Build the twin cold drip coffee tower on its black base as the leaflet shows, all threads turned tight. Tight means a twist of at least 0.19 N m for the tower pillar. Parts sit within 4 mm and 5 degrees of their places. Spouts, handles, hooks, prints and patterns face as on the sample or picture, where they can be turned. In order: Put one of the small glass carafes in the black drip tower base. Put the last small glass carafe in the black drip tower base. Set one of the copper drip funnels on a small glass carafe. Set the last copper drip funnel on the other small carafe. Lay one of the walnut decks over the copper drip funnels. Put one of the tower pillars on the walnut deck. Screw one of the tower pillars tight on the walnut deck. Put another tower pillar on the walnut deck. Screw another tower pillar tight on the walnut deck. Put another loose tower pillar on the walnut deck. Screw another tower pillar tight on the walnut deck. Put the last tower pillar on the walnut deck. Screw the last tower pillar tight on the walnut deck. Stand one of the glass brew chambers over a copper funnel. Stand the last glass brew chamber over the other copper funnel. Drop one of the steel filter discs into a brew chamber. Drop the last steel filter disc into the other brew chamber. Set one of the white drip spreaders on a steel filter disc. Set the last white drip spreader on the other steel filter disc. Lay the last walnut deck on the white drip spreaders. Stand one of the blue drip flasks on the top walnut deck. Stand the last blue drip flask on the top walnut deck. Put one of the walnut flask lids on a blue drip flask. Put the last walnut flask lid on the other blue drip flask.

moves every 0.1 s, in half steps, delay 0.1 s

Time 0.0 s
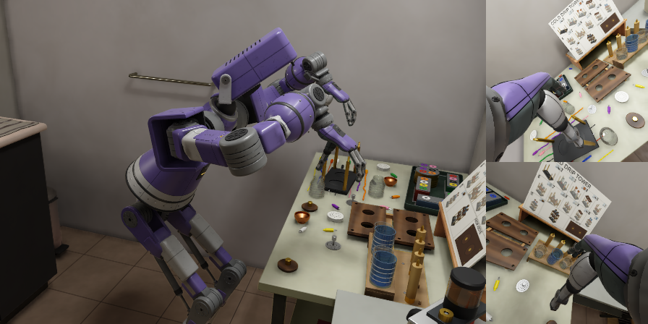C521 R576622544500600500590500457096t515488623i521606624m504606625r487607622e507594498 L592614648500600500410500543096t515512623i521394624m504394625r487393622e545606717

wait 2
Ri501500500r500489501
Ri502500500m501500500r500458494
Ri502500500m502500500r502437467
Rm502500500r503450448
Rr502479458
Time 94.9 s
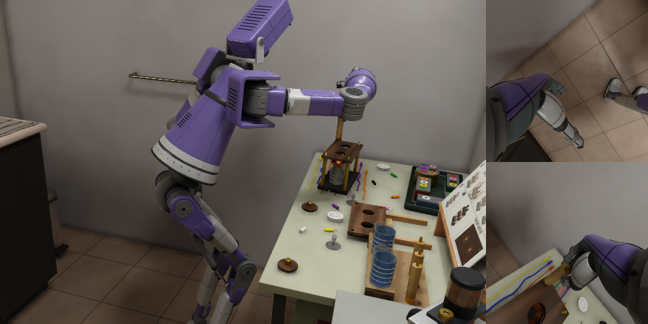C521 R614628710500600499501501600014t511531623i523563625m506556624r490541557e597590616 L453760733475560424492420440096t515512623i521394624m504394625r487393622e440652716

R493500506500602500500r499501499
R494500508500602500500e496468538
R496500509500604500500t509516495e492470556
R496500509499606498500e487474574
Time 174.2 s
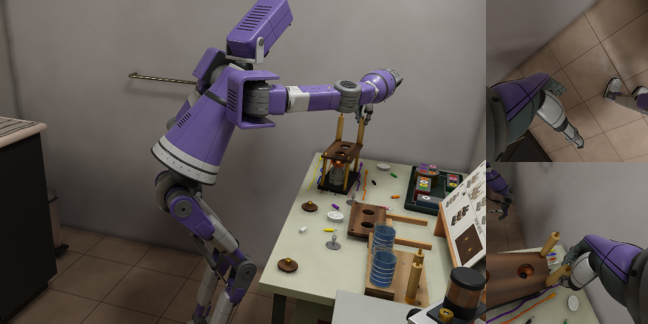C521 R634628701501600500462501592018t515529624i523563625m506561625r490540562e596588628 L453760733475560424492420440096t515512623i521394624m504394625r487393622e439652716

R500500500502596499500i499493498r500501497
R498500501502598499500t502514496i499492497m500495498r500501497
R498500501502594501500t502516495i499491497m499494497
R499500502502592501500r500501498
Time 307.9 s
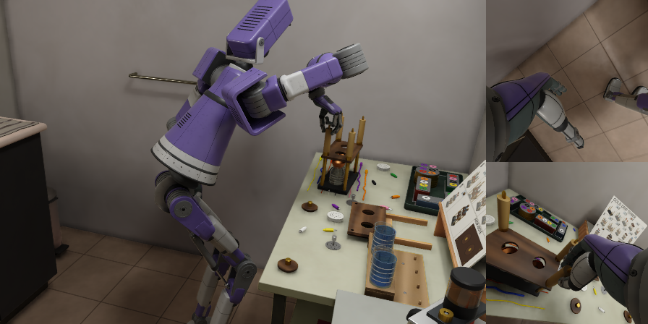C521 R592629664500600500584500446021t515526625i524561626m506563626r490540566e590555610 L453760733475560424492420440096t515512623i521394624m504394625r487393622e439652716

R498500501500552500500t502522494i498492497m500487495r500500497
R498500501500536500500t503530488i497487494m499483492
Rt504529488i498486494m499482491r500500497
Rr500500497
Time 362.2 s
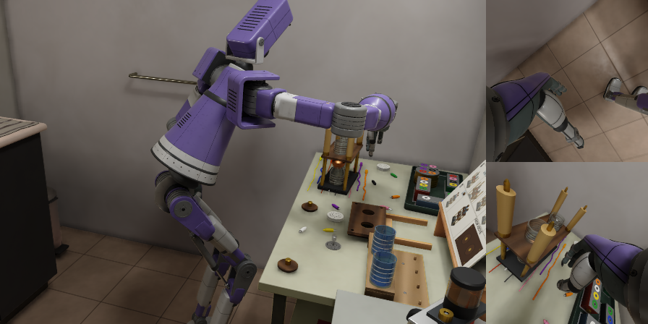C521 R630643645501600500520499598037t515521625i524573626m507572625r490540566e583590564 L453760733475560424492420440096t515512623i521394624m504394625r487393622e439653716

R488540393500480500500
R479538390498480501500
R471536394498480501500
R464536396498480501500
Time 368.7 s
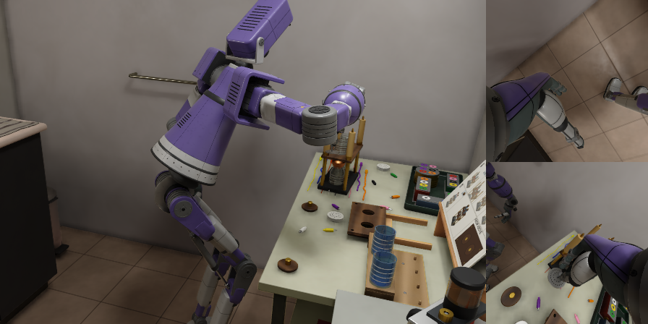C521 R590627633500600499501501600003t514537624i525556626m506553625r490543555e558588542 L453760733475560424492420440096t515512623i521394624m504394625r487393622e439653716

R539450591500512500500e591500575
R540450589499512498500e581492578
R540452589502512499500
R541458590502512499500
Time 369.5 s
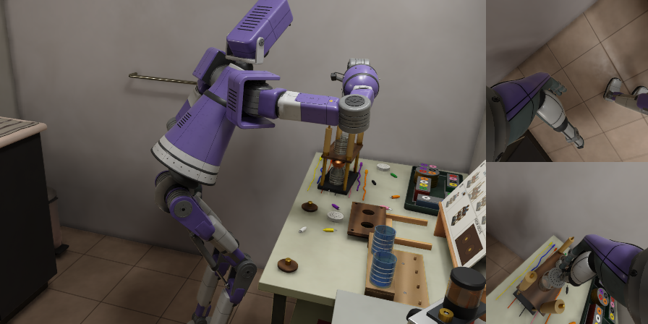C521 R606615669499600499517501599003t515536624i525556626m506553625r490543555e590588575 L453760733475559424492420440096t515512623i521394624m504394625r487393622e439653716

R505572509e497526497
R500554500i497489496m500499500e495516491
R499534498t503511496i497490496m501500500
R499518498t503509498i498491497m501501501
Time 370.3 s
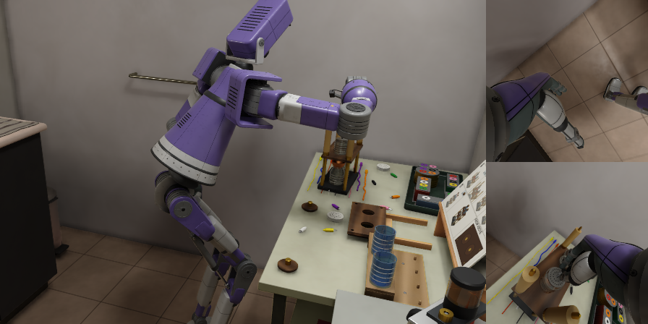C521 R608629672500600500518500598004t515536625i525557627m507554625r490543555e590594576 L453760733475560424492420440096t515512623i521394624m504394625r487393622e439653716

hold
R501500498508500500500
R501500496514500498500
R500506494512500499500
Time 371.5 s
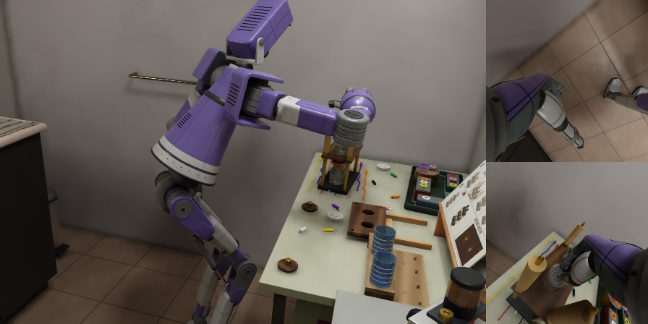C521 R608637671500600507518493598004t515536624i525557627m507554625r490543555e588598572 L453760733475560424492420440096t515512623i521394624m504394625r487393622e439653716

R500522500
R500510500
hold
hold
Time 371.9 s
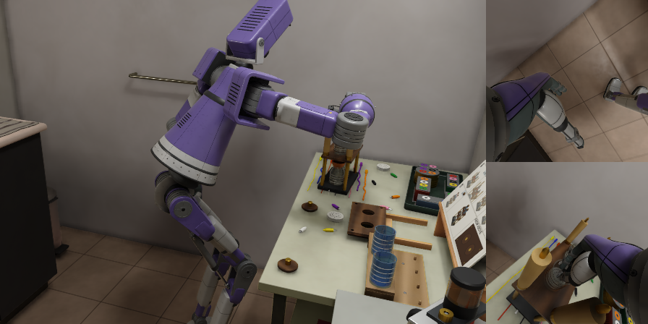C521 R608641671500600507518493598004t515536624i525557627m507554625r490543555e587600572 L453760733475560424492420440096t515512623i521394624m504394625r487393622e439653716

hold
R500498500t502507498i498492497
R500494500t501502499i499497499
R500490500t500499500i500501500
R500486500t500499500i500501500m500502500
R500480500t500498500i500502500m500503500
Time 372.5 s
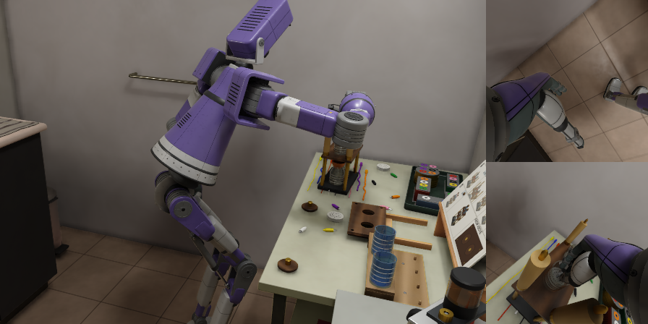C521 R608640671500600507518493598007t515535625i525558627m507554625r490543555e587600572 L453760733475560424492420440096t515512623i521394624m504394625r487393622e439653716

R500472500t500497500i499505500m500505500r500499502
R500452500t500492500i499509499m500510500r500499505
R501434496500502500500t500487500i499513499m500514500r500499506e505468503
R507416479500508500500t500484500i500515499m500517500r500499506e497460488
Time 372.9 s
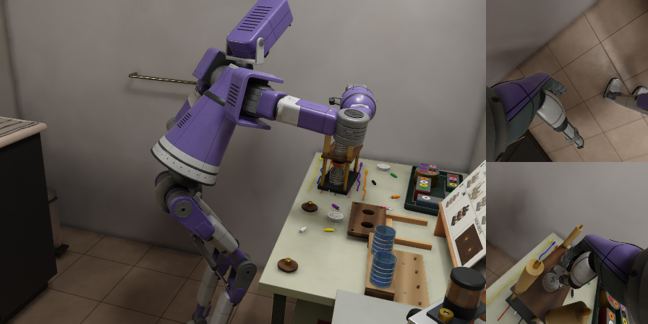C521 R608632671501600507518493598019t515529625i524564626m507562625r490542559e588598572 L453760733475560424492420440096t515512623i521394624m504394625r487393622e439653716

R515416457498516501500t500483500i500516500m500518501r500499505e486462473
R526440427499526502500t500482500i500516500m500518501r500499504e471472452
R532480404499532502500t500482500i500516500m500517500
R533508394498536501500t500486500i500513500m500514500
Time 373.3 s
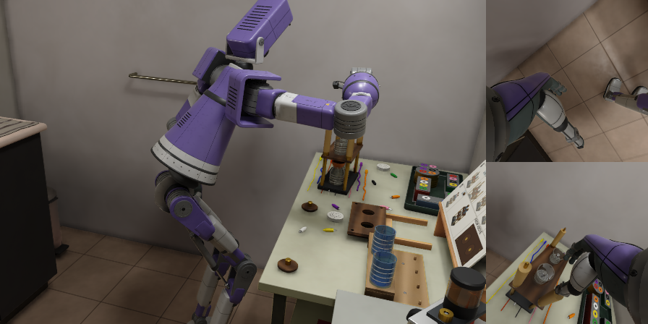C521 R612618660501600507532494595063t515508625i524585626m507585626r490540565e585590567 L453760733475559424492420440096t515512623i521394624m504394625r487393622e440652716

R534522389496540501500t500493500
R529528391496540501500m500503500
R524528390496538501500
R517528388498538501500
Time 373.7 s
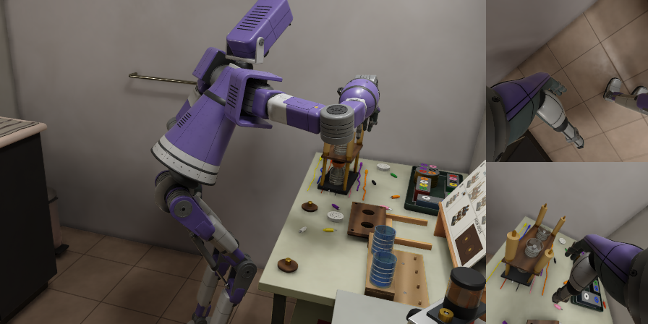C521 R618621641502600505554495584083t515498625i524595626m507596626r490540566e573590552 L453760733475560424492420440096t515512623i521394624m504394625r487393622e440652716

R512528389499538502500
R507528388499538502500
R503528387496538501500
R496528385496538501500e420488464
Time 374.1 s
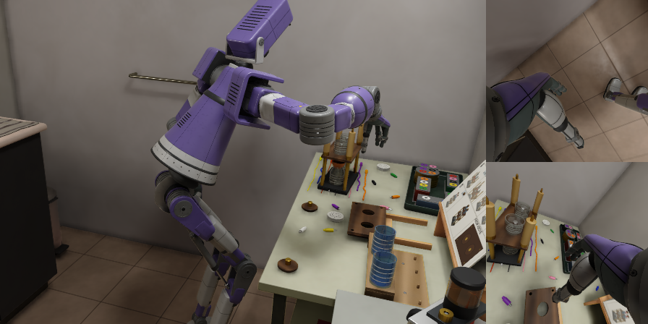C521 R621628614502600503577497564083t515498625i524595626m507595626r490540566e556588541 L453760733475560424492420440096t515512623i521394624m504394625r487393622e439652716

R491526389497538503500
R485526390499538502500
R483526393499536502500
R484524403498532501500
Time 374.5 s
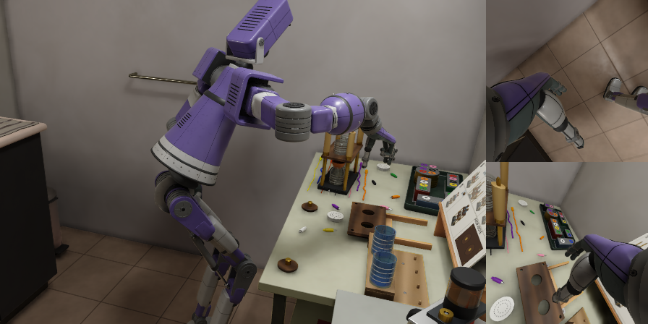C521 R618633591501600501591499541083t515498625i524595626m507595626r490540566e539585534 L453760733475560424492420440096t515512623i521394624m504394625r487393622e439653716

R487518423498524501500
R490514447498518501500
R494508469499512502500e481502497
R498504484
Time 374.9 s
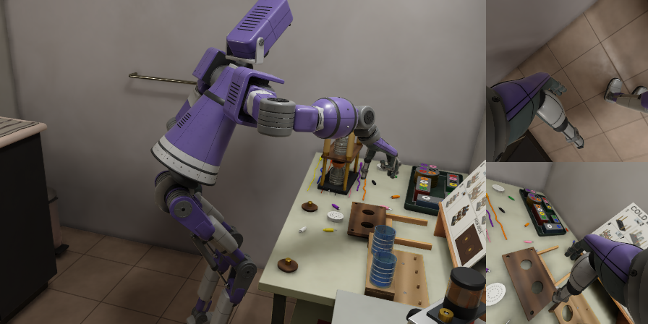C521 R615637576500600501597500525083t515498625i524595626m507595626r490540566e528581532 L453760733475560424492420440096t515512623i521394624m504394625r487393622e439653716

hold
hold
hold
B502502504
B507506516
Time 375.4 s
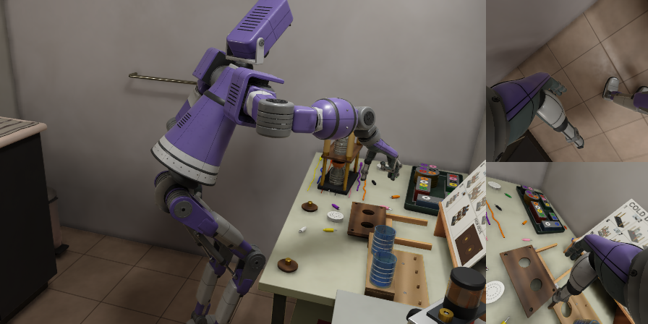C521 R615637575500600500597500524083t515498625i524595626m507595626r490540566e527582532 L453760733475560424492420440096t515512623i521394624m504394625r487393622e439653716

B513511534
B519517550
B524522562
B527525569
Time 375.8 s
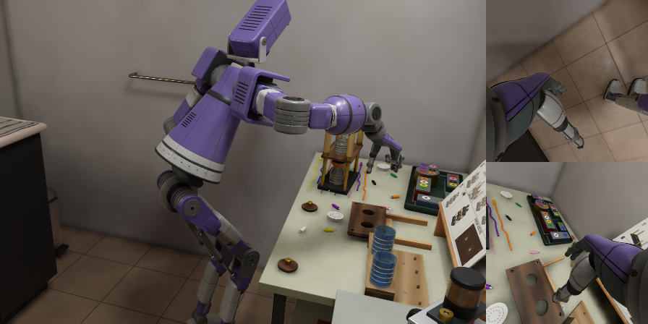C521 R625637596500600500594500534083t515498625i524595626m507595626r490540566e539582541 L447760736483560422499420440096t515512623i521394624m504394625r487393622e436653717

B527524569
B524522563
B520518552
B514513538
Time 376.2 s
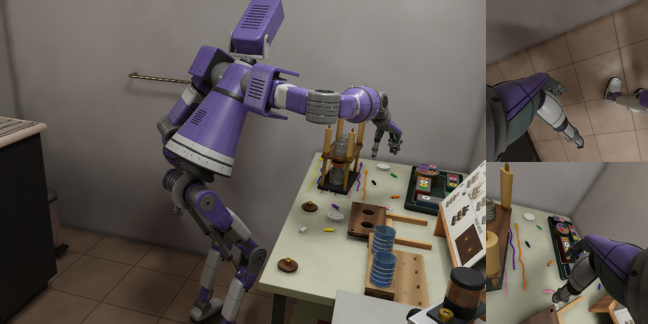C521 R638637637499600500586501551083t515498625i524595626m507595626r490540566e564582567 L436760741498559420510420441096t515512623i521394624m504394625r487393622e429653720

B507506519
B505502512
B510499519
B520499536
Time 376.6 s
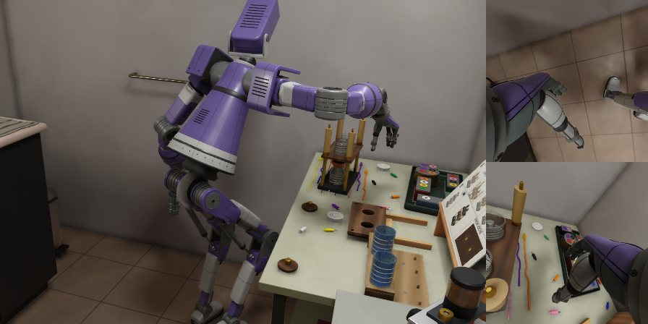C521 R640637650500600500583500556083t515498625i524595626m507595626r490540566e573582579 L433760741504560420514420441096t515512623i521394624m504394625r487393622e426653721

R505502505500500500500 B530500552
B537501564
B540501569
R498500501 B539501568
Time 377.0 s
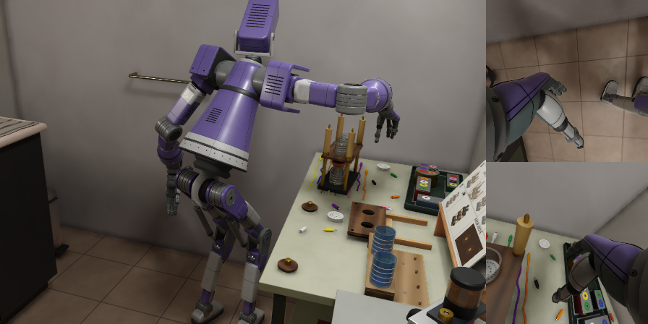C521 R651637682500600500573500568083t515498625i524595626m507595626r490540566e592582598 L432760740516560421523420444096t515512623i521394624m504394625r487393622e428653719

B535501561
B527501547
B518500533
hold
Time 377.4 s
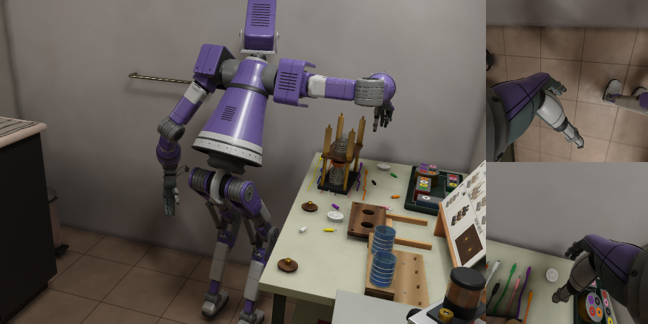C521 R657637718500600500561501579083t515498625i524595626m507595626r490540566e613582627 L431760739528559425531420449096t515512623i521394624m504394625r487393622e431653717

hold
hold
hold
hold
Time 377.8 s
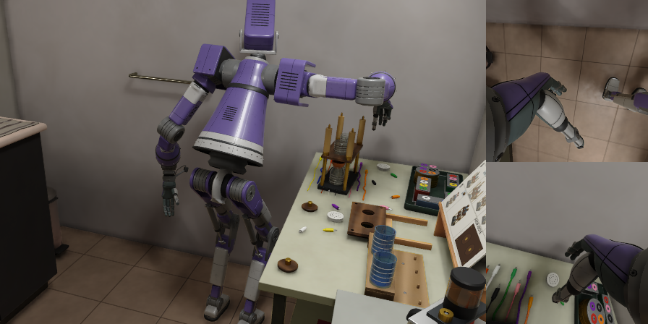C521 R656637720500600500560500580083t515498625i524595626m507595626r490540566e616582631 L431760739529560425532420449096t515512623i521394624m504394625r487393622e431653717

hold
hold
hold
R505508503500494500500
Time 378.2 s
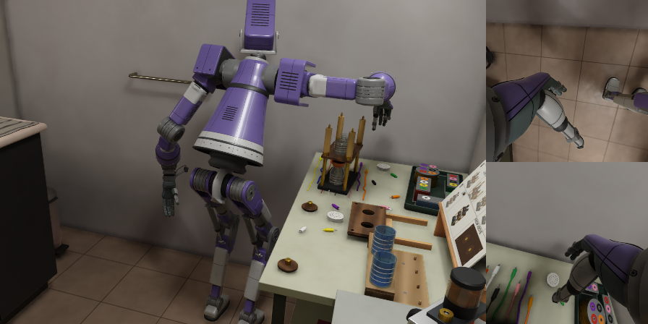C521 R657637720500600500560500580083t515498625i524595626m507595626r490540566e616582631 L431760739529560425532420449096t515512623i521394624m504394625r487393622e431653717

R512520505500488500500
R521536507500478500500
R527548509500468500500
R532556512500464500500
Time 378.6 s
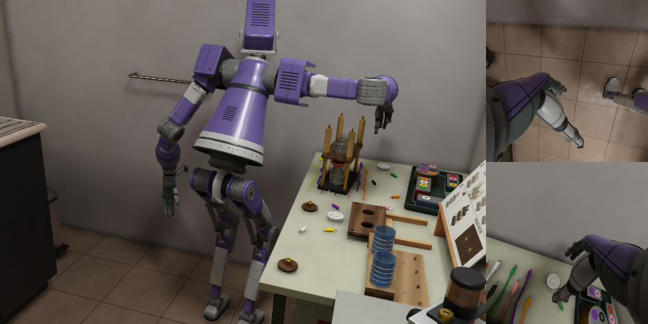C521 R660642721500600500550500586083t515498625i524595626m507595626r490540566e617583633 L431760739529560425532420449096t515512623i521394624m504394625r487393622e431653717

R534558512500462500500
R534560512500460500500
R534562512501460498500
R532572512501462498500
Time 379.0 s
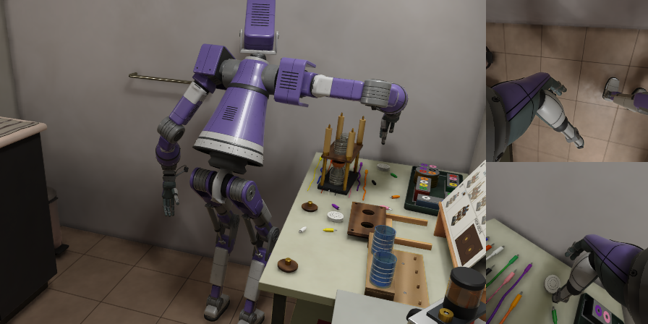C521 R667655724499600500524500597083t515498625i524595626m507595626r490540566e623586640 L431760739529560425532420449096t515512623i521394624m504394625r487393622e431653717

R530582511499466498500
R523582508499474498500
R516576504499484498500
R506554500500492500500
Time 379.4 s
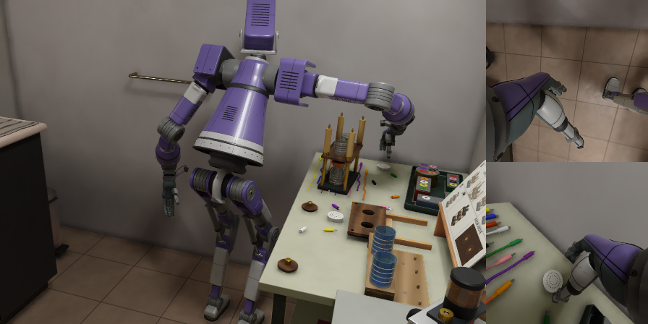C521 R672671726500600500503500600083t515498625i524595626m507595626r490540566e630591651 L431760739529560425532420449096t515512623i521394624m504394625r487393622e431653717

R500532500
R500516500
R500506500499500498500
R500500500
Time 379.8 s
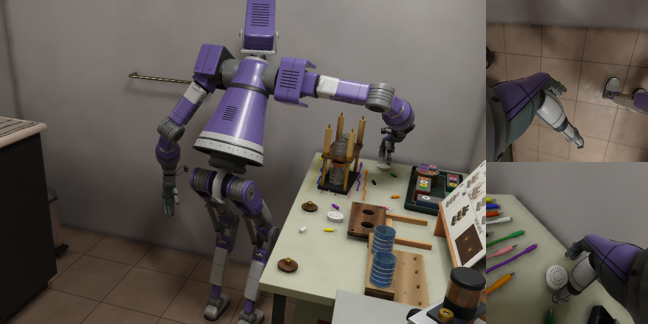C521 R673678726500600500501500600083t515498625i524595626m507595626r490540566e632593655 L431760739529560425532420449096t515512623i521394624m504394625r487393622e431653717

hold
hold
hold
R500512500t500503500i500497500m500496500
R498526501
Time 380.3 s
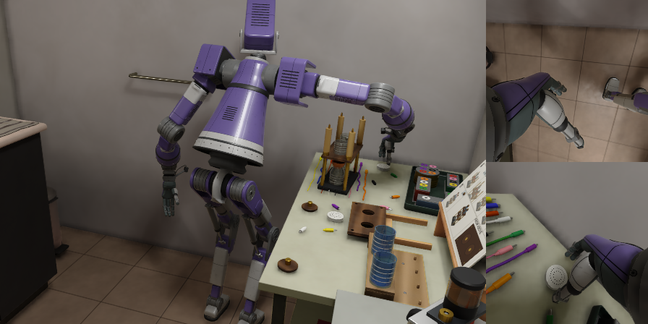C521 R673678726500600500501500600083t515498625i524595626m507595626r490540566e632593655 L431760739529560425532420449096t515512623i521394624m504394625r487393622e431653717

R498536501i500497500m500496500
R500536500t500502500i500497500m500495500
R502530499t500502500i500497500
R500522500t500502500i500497500m500495500
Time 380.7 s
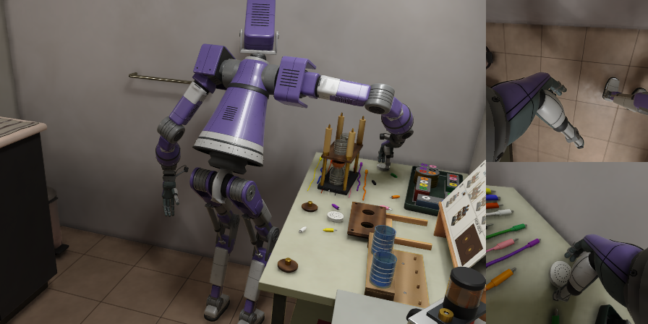C521 R673685726500600500501500600074t515502625i524591626m507589626r490540566e633594658 L431760739529560425532420449096t515512623i521394624m504394625r487393622e431653717

Rt500502500i500497500m500495500
R500504500t500502500i500497500m500495500
Rt500502500i500497500m500495500
Ri500497500m500494500
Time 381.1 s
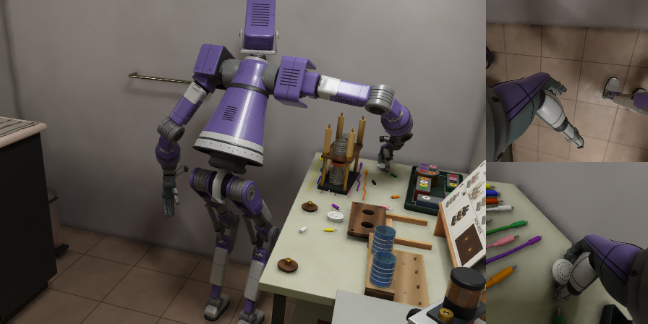C521 R673687726500600500501500600066t515504625i524587626m507583626r490540566e634595659 L431760739529560425532420449096t515512623i521394624m504394625r487393622e431653717

Rt500502500i500496500m500494500
Rt500502500i500496500m500494500
Rt500502500i500496500m500494500
Rt500502500i500495500m500494500
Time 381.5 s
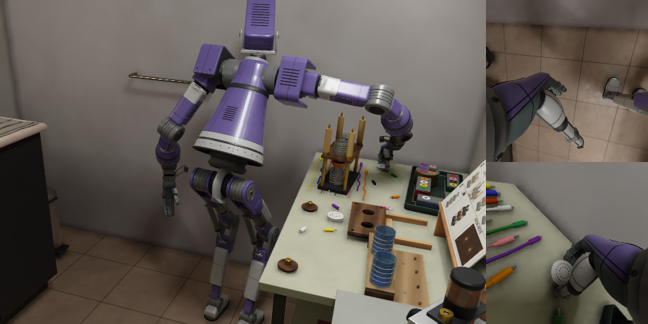C521 R673687726500600500501500600059t515506625i524583626m507576626r490540566e634596659 L431760739529560425532420449096t515512623i521394624m504394625r487393622e431653717

Rt500498499m500499499
Ri500495499
Rt500499500i500495500
Ri500495500
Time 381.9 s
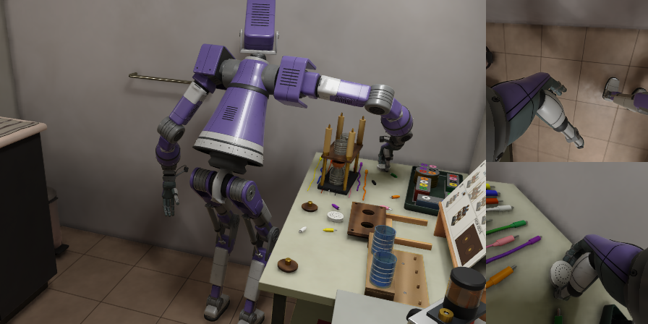C521 R673687726500600500501500600057t515504624i524577625m507574625r490540566e634596659 L431760739529560425532420449096t515512623i521394624m504394625r487393622e431653717

Ri500495500
Ri500494500
Rt500507500i499497499m500498499
Rt501515500i499496499m500495499r500500497
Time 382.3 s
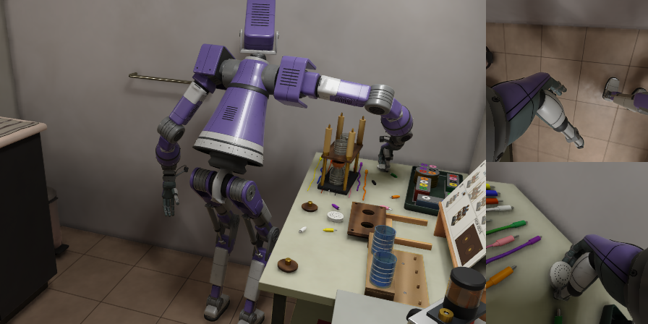C521 R673687726500600500501500600055t515503625i524572626m507574625r490540566e634596659 L431760739529560425532420449096t515512623i521394624m504394625r487393622e431653717

Rt501521499i499493498m499492498
Rt501518499i499491498r500500497
R498496501t501518499i499489498m500492498r500500497
R498490501
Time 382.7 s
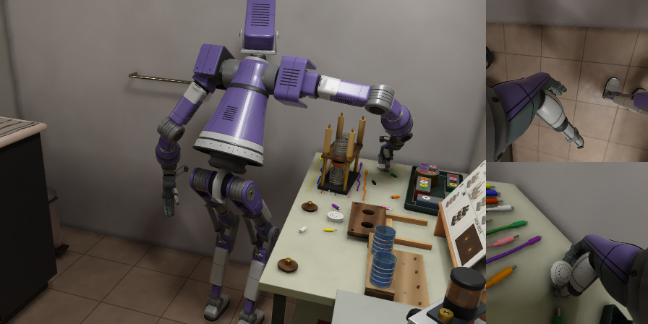C521 R673687726500600500501500600051t515507625i524574625m506572624r490540562e634596659 L431760739529560425532420449096t515512623i521394624m504394625r487393622e431653717

R500480500r500500497
R501472498
R498452499500502500500r500501497
R491428498502506499500
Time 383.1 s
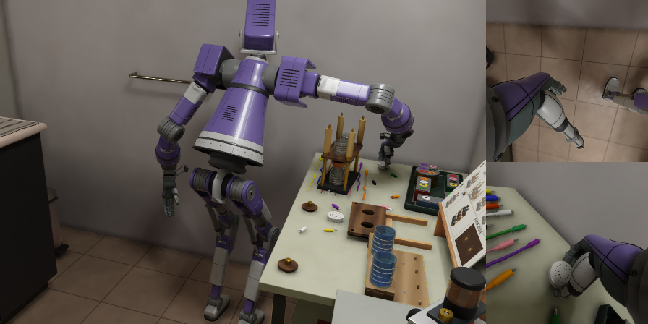C521 R673682726500600500501500600051t515507625i524573625m506572624r490540559e633594657 L431760739529560425532420449096t515512623i521394624m504394625r487393622e431653717

R481408493500516500500
R470398487501526502500r500501498e464474429
R459402486501534502500e455476427
R452416484500538500500e453474432
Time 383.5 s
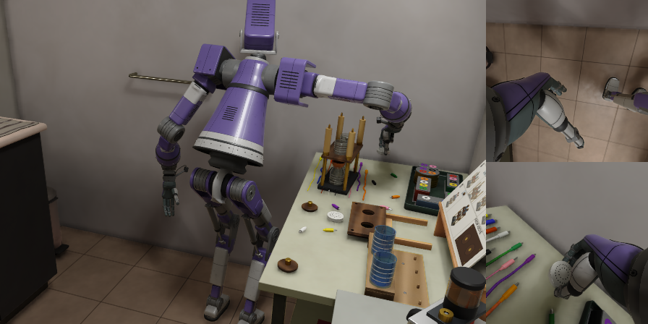C521 R668663724500600500514500599051t515507625i524573625m506572624r490542556e628589646 L431760739529560425532420449096t515512623i521394624m504394625r487393622e431653717

R452434484500538500500e459470447
R454446483501538502500e461474455
R464460489501530502500
R477476492501520502500
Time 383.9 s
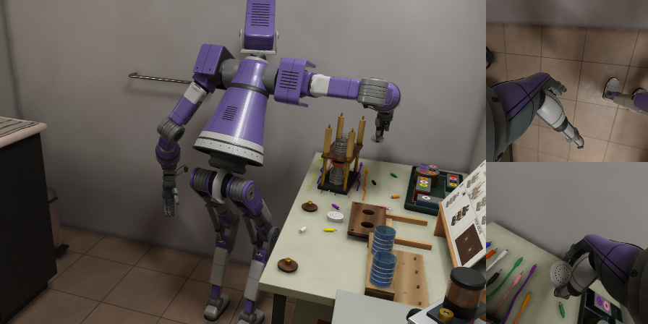C521 R658650721501600500539500592051t515507625i524573625m506572624r490542556e619583634 L431760739529560425532420449096t515512623i521394624m504394625r487393622e431653717

R489488497500510500500
hold
R500500500
R500500500501500502500
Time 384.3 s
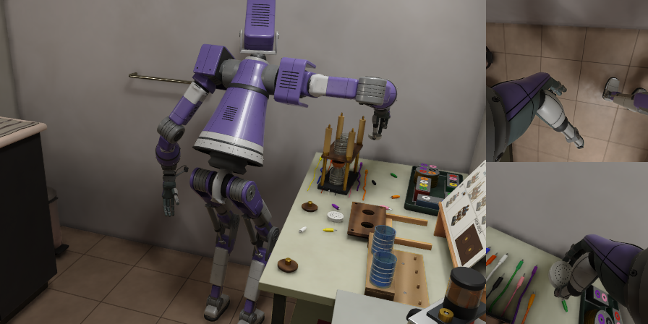C521 R656648720501600500545500589051t515507625i524573625m506572624r490542556e617582632 L431760739529560425532420449096t515512623i521394624m504394625r487393622e431653717

hold
hold
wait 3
R499500498
hold
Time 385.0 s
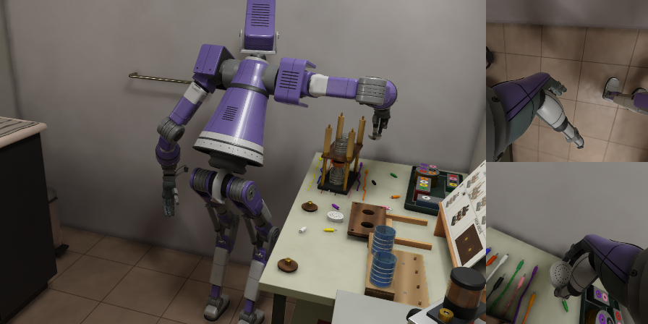C521 R656648720500600500545500589051t515507625i524573625m506572624r490542556e617582632 L431760739529560425532420449096t515512623i521394624m504394625r487393622e431653717

hold
hold
B498500496
B494501486
B489502472
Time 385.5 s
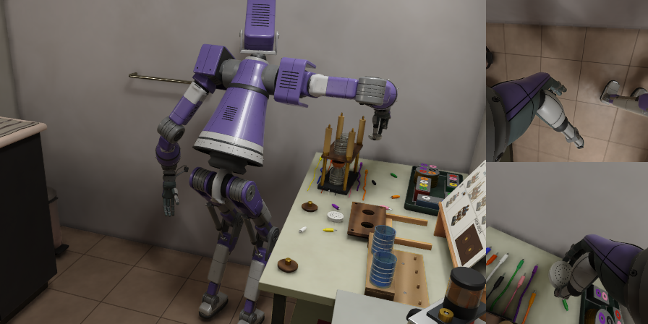C521 R656648719500600500546500589051t515507625i524573625m506572624r490542556e616582631 L431760739529559425532420449096t515512623i521394624m504394625r487393622e431653717

B483504457
B478505445
B474507433
B471507427
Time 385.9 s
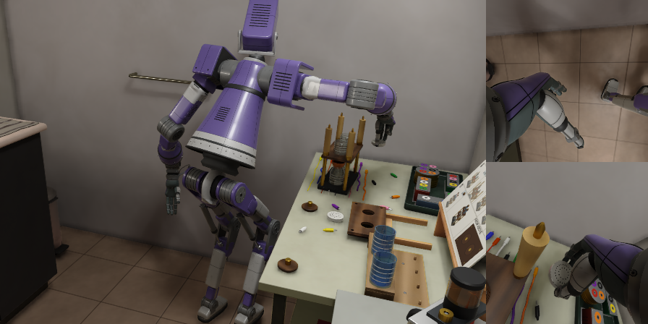C521 R653648694500600500557500582051t515507625i524573625m506572624r490542556e604582615 L433760743519560422525420445096t515512623i521394624m504394625r487393622e430653721

B470508423
B470508423
B472508427
B474506434
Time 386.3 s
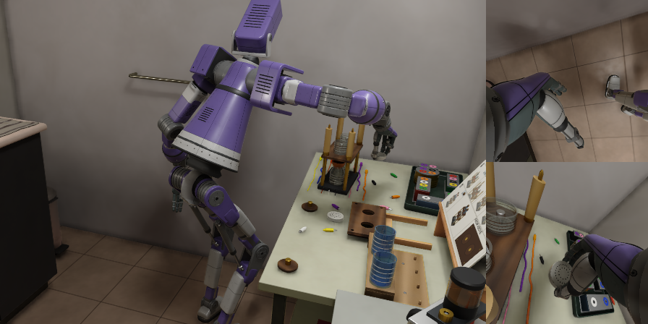C521 R641648653500600501574500568051t515507625i524573625m506572624r490542556e577582587 L436760750501560420512420441096t515512623i521394624m504394625r487393622e429653728

R501500502498500501500 B478505443
B482504454
B488503468
B494501484
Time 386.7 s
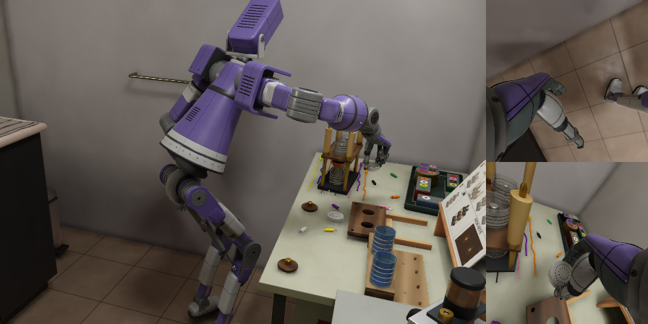C521 R627648626500600500583500555051t515507625i524573625m506572624r490542556e551582570 L440760754489560420503420440096t515512623i521394624m504394625r487393622e430653734

B497499492
B496496485
B492494470
B487491453
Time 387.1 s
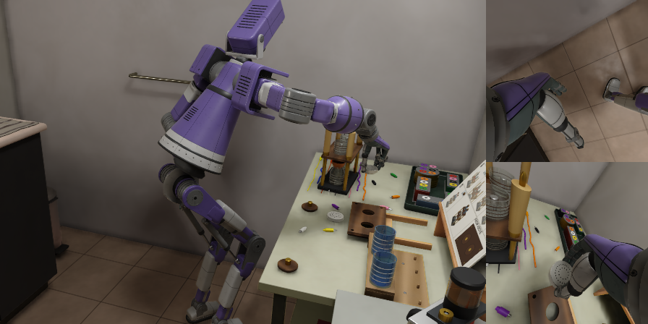C521 R624648619500600500586500552051t515507625i524573625m506572624r490542556e545582566 L443760754485559421500420440096t515512623i521394624m504394625r487393622e431653735

B483488441
B480486432
B478485426
B478485424
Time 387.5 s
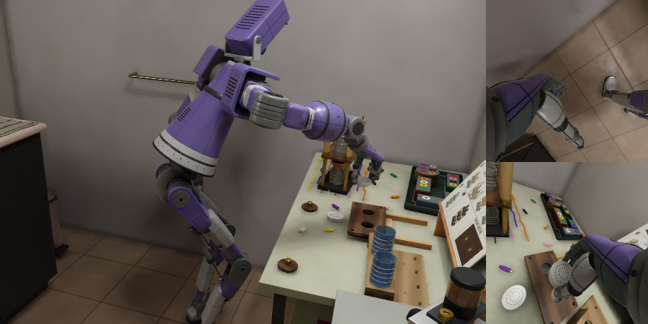C521 R611648593500600500592500539051t515507625i524573625m506572624r490542556e524582551 L452760753474559424491420440096t515512623i521394624m504394625r487393622e438653736

B478485423
B479486426
B482487435
B485489445
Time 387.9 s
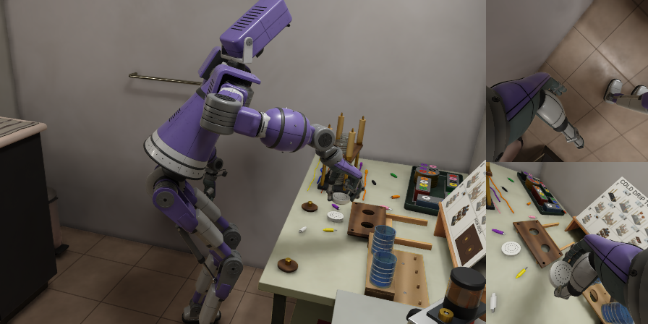C521 R582648554500600500599500515051t515507625i524573625m506572624r490542556e492582536 L466760748456560433477420444096t515512623i521394624m504394625r487393622e447653735

B488492458
B492495473
B497497487
hold
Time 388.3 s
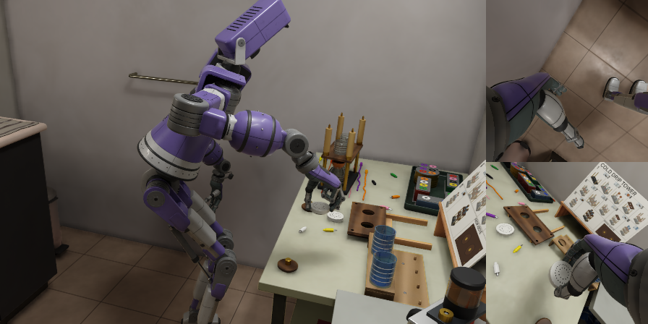C521 R566648539500600500600500504051t515507625i524573625m506572624r490542556e471582530 L472760745449560438471420447096t515512623i521394624m504394625r487393622e453653734

hold
hold
hold
Rt502518498r500501500
